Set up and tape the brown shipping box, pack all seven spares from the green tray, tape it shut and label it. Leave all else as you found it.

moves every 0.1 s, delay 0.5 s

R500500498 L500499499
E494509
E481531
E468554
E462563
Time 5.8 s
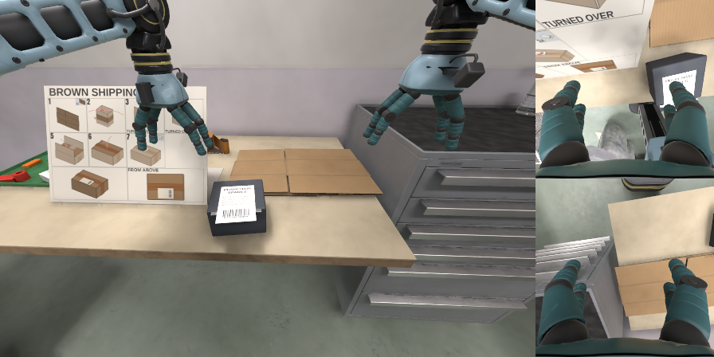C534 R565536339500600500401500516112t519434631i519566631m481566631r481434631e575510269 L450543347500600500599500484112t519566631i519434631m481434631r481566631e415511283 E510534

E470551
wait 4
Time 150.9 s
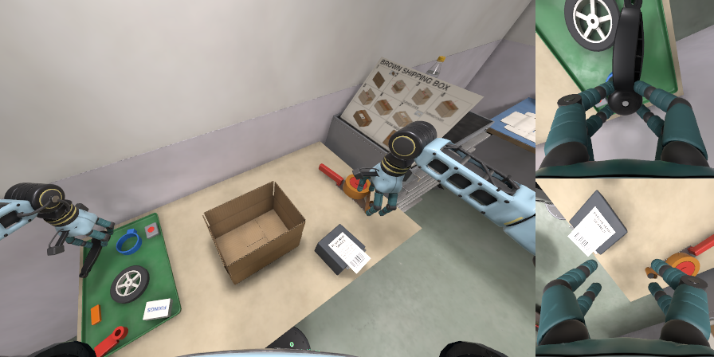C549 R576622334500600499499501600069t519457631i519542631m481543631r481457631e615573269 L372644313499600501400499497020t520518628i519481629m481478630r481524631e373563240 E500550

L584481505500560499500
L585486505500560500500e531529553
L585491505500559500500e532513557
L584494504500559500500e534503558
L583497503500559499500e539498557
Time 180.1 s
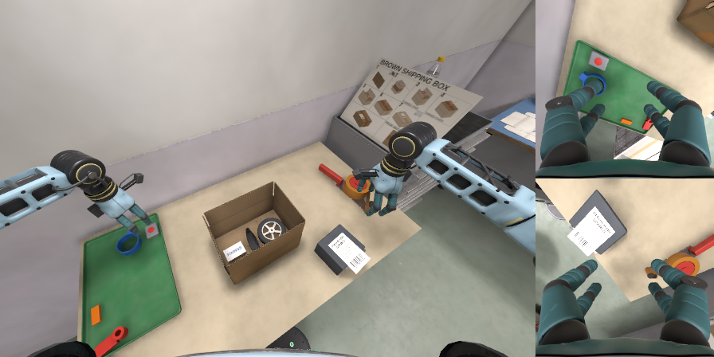C550 R576623334500600499499501600069t519457631i519542631m481543631r481457631e615573269 L397633320501600500586499448057t519537631i519463631m481463631r481536631e374560249 E500550

L496507499
hold
hold
hold
hold
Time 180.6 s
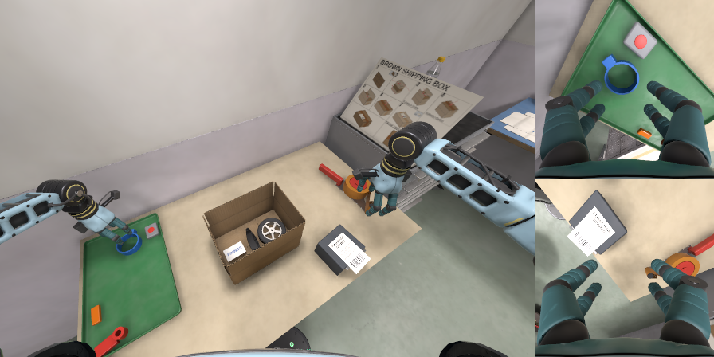C550 R576623334500600499499501600069t519457631i519542631m481543631r481457631e615573268 L371656321501600499593499464057t519537631i519463631m481463631r481536631e376567253 E500550

hold
L502499500
hold
hold
hold
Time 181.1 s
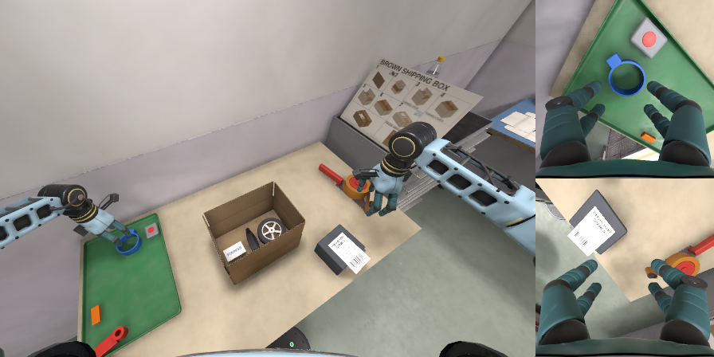C550 R576623334500600499499501600069t519457631i519542631m481543631r481457631e615573269 L370658321500600500593500464057t519537631i519463631m481463631r481536631e376568253 E500550

L501500499
hold
hold
L502507499t500512500i500488500m500488500r500512500
L502516499500501500500t500513500i500487500m500487500r500514500
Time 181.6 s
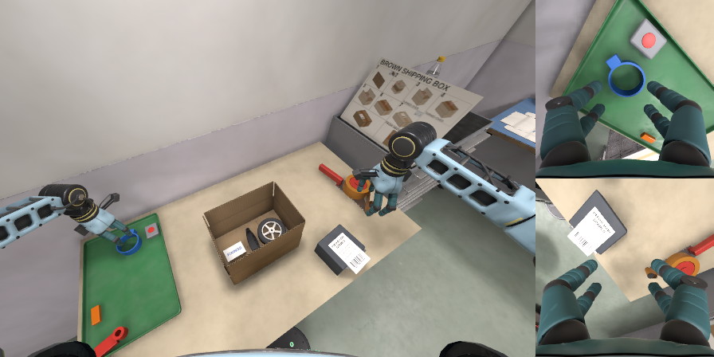C550 R576623334500600499499501600069t519457631i519542631m481543631r481457631e615573268 L370658321500600500593500464057t519537631i519463631m481463631r481536631e377568253 E500550

L503522499500502500500e505507511
L502524498500503500500e506509510
L502524499
L502526498t500501500
L502528498
L501527498
L501519499
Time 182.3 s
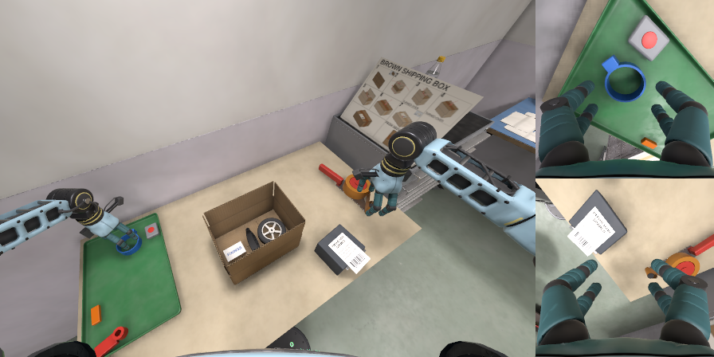C550 R576623334500600499499501600069t519457631i519542631m481543631r481457631e615573269 L371664321500600500593500463081t519549631i519452632m481452631r481549631e378569255 E500550

hold
hold
hold
hold
L500499499
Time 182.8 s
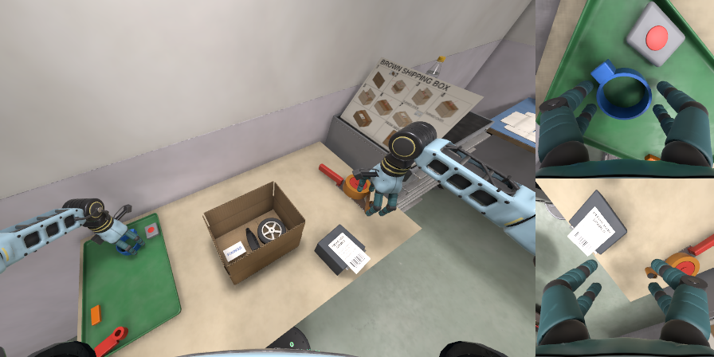C550 R576623334500600499499501600069t519457631i519542631m481543631r481457631e615573268 L371676321501600500592499462083t519550631i519451632m481450631r481550631e381575259 E500550

hold
L499499499
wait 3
Lt500495500i500505500m500505500r500494500
Lt500489500i500511500m500511500r500488500
Lt500489500m500511500r500488500
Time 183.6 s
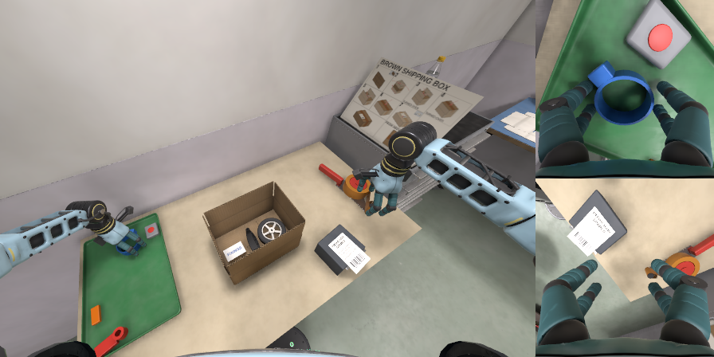C550 R576623334500600499499501600069t519457631i519542631m481543631r481457631e615573268 L371677321500600500592500462083t519550631i519451632m481450631r481550631e382577260 E500550

Lt500489500i500511500m500511500r500488500
Lt500496500i500504500m500504500r500495500
Lt500495499i500509499m500509499r500491499
Lt500482496i500529494m500529494r500472494
Lt500470492i500546484m500546484r500455484
Lt500467491i500549481m500549481r500451481
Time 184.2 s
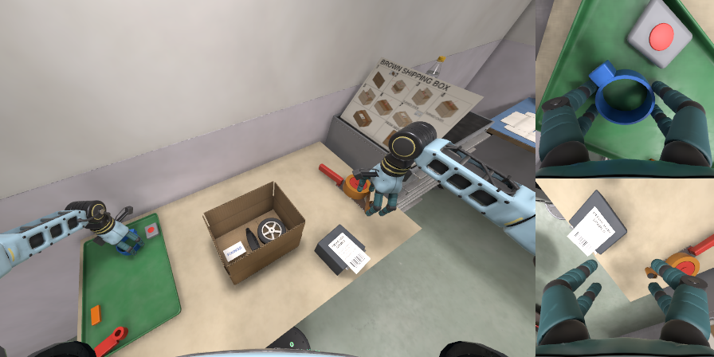C550 R576623334500600499499501600069t519457631i519542631m481543631r481457631e615573268 L371677321500600500592500462066t519541631i519458632m481458631r481541631e382577260 E500550

Lt500469491i500549481
L500496499r500453481
L500484499t499471492i500547483m500547482r500455482
L502469499i500546483m500546483r500456483
L513452499500501500500t499472493i500545484m500545484r500456484
L526439499500502500500
L539431499500503500500t499473493r500457484
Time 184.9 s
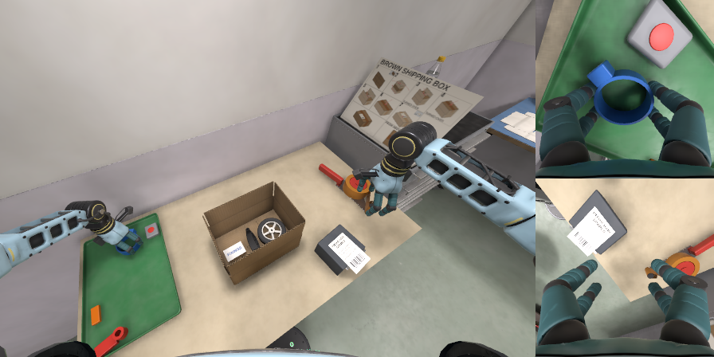C550 R576623334500600499499501600069t519457631i519542631m481543631r481457631e615573268 L371677321500600500592500462059t519536630i519461631m481462631r481537631e382577260 E500550

L549429500500504499500
L558432500499505499500
L564435500499505499500
L569441500499505500500
L573447499499505500500
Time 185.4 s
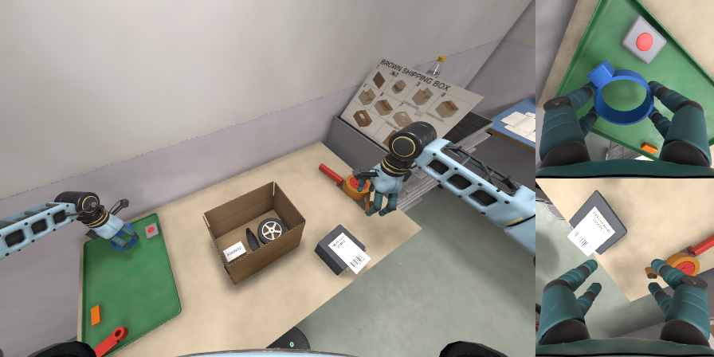C550 R576623334500600499499501600069t519457631i519542631m481543631r481457631e615573268 L374663321500600500592501461059t519536630i519461631m481461631r481537631e377569254 E500550

L578457499499506499500
L582466500499506499500
L586479500499507499500e522515546
L589490500499507499500e530515553
L590497500499507499500e538518555
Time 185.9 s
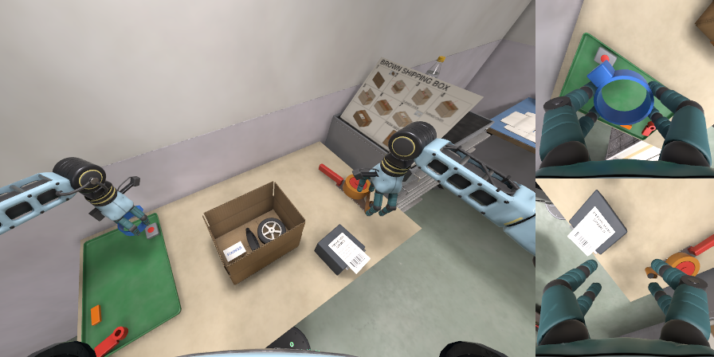C550 R576623334500600499499501600069t519457631i519542631m481543631r481457631e615573269 L398635322499600501589501455059t519536630i519461631m481461631r481537631e374561251 E500550

L591498500500507500500e547518556
L591499499500507499500
L590500499501507499500
L584507499500505499500
L574516499
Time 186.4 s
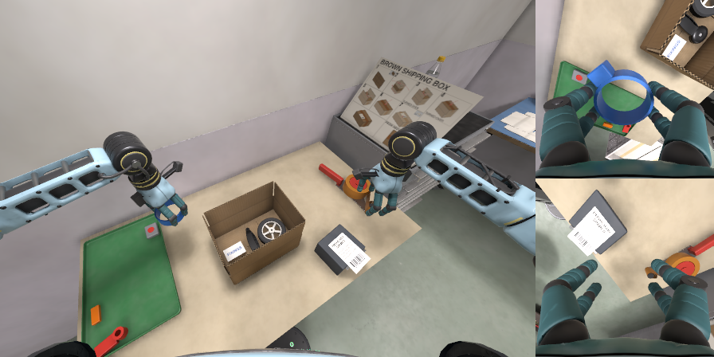C550 R576623334500600499499501600069t519457631i519542631m481543631r481457631e615573269 L433622322500600500585500447059t519536630i519461631m481461631r481537631e381565266 E500550

L553531499501502499500
L532546499501501499500
L511558499
L499565499
L493566499
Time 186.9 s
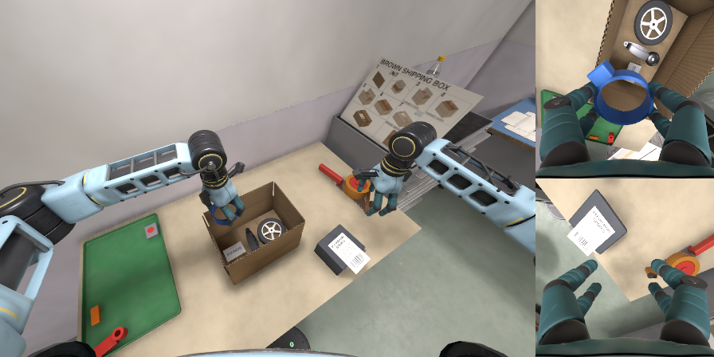C550 R576623334500600499499501600069t519457631i519542631m481543631r481457631e615573268 L472622323499600500579500439059t519536630i519461631m481461631r481537631e404572289 E500550

L493564499
L494557499
L496549499
L497539499
L497529499
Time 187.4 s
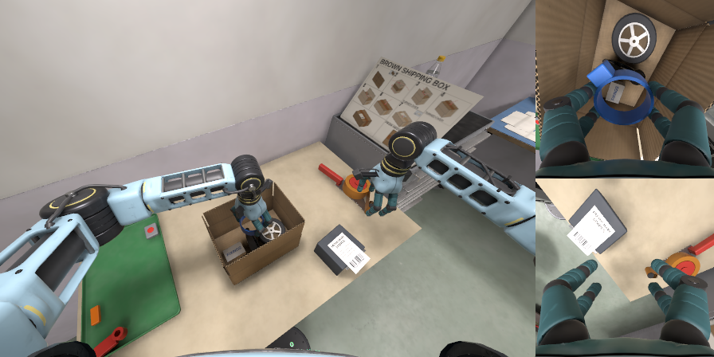C550 R575623334500600499499501600069t519457631i519542631m481543631r481457631e614573268 L486642323499600499578500438059t519536630i519461631m481461631r481537631e417581292 E500550

L497518499
hold
hold
hold
hold
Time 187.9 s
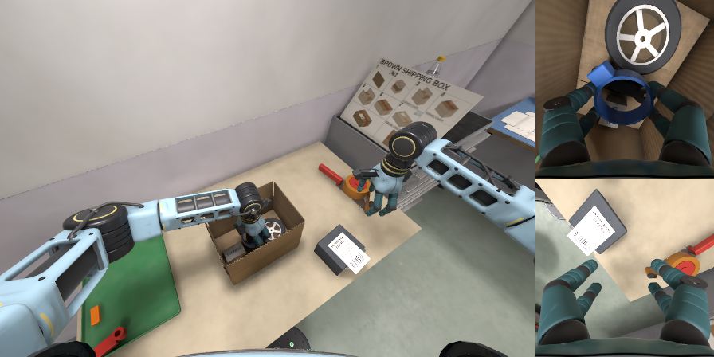C550 R576623334500600499499501600069t519457631i519542631m481543631r481457631e615573268 L485665323499600499578500437059t519536630i519461631m481461631r481537631e421589289 E500550

hold
hold
hold
L498500499
hold
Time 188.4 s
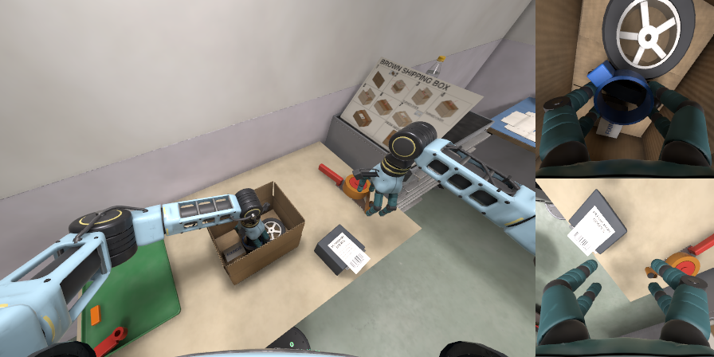C550 R576623334500600499499501600069t519457631i519542631m481543631r481457631e615573268 L485670323500600500578500438059t519536630i519461631m481461631r481537631e422590288 E500550

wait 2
Lt500479496i501535491m501535491r501467491
Lt500493500i500512499m500512499r500488499
Lt500501500i500499500m500499500r500501500
Lt500503500i500497500m500497500r500503500
Lt500505500i500495500m500495500r500505500
Lt500511500i500490500m500490500r500511500
Lt499510500
Lt499506500i500496500m500496500r500506500
Lt500501500
hold
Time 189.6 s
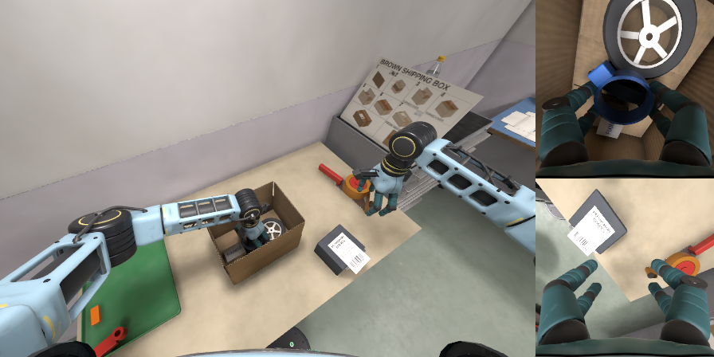C550 R576623334500600499499501600069t519457631i519542631m481543631r481457631e615573268 L485670323500600500578500438065t519539631i519458631m481459631r481539631e421590288 E500550

L499497498i500501500m500501500
L499487498
L499473499
L500455500
L501441500
L503430499
L503424499
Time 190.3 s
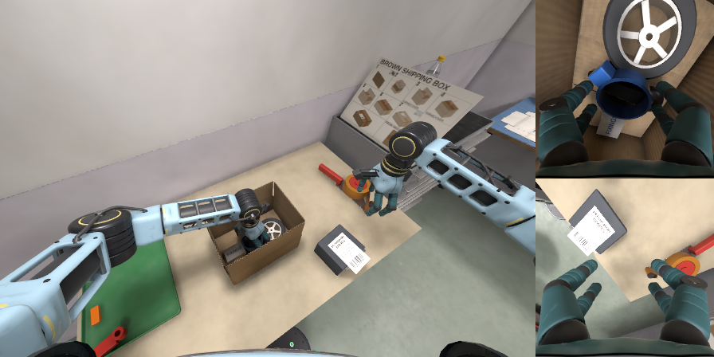C550 R576623334500600499499501600069t519457631i519542631m481543631r481457631e615573268 L485670323500600500578500438081t519549631i519451631m481451631r481548631e421590288 E500550

L498424499
L488429500
L464445503499501500500
L440463506499503500500
L422480508499505501500
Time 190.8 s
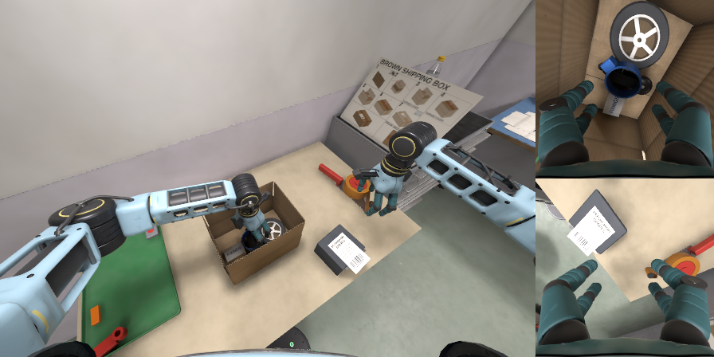C550 R576623334500600499499501600069t519457631i519542631m481543631r481457631e615573268 L485650323500600501578500438081t519549631i519451631m481452631r481548631e417583290 E500550

L415491509499507501500
L413497509499508501500
L413499509500509501500
L414500508500509501500
L414500508500509501500
